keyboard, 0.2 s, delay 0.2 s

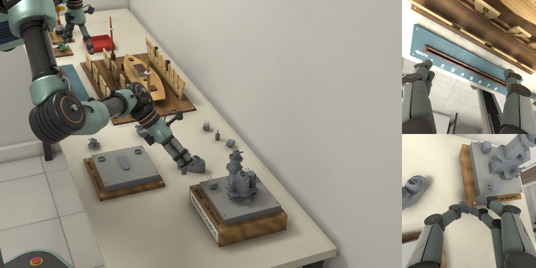R -36 930 1391, 61 78 -15, 24 -37 -90, 10, tips 0 -12 146, 12 21 147, -12 7 146. L -446 860 2061, 0 100 0, 72 0 -69, 126, tips 0 75 145, 12 -74 147, -12 -74 147. Base. Camera 1041, 0 52 86, 100 -1 0

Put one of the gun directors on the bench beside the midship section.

R> a28 f17 s17 q1 x10
